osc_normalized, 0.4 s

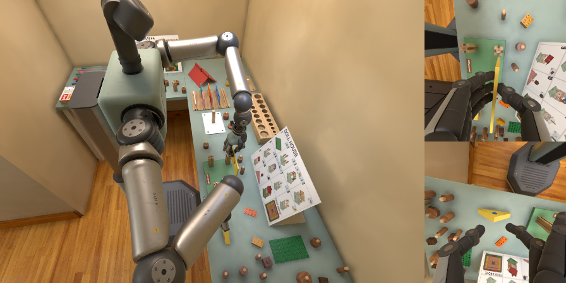R 300 -374 187, -1 1 -100, -26 97 1, 37, tips 0 -28 145, 23 102 130, 0 27 147, -23 103 129. L 425 -63 219, -7 -1 -100, 100 0 -7, 0, tips 0 10 144, 23 -8 146, 0 -8 146, -23 -8 146. Base. Camera 209 -639 1035, 11 62 -78, 99 -16 2

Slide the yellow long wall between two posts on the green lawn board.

[0.001, 0.002, 0.001, 0.000, 0.000, 0.000, 0.41, 0.000, 0.000, 0.000, 0.000, 0.000, 0.000, 0.000, 0.000, 0.000, 0.000, 0.000, 0.000, -0.007, 0.022, -0.113, -0.014, 0.021, 0.023, 1.00, 0.000, 0.000, 0.000, 0.000, 0.000, 0.000, 0.000, 0.000, 0.000, 0.000, 0.000, 0.000, 0.000, 0.000, 0.000]
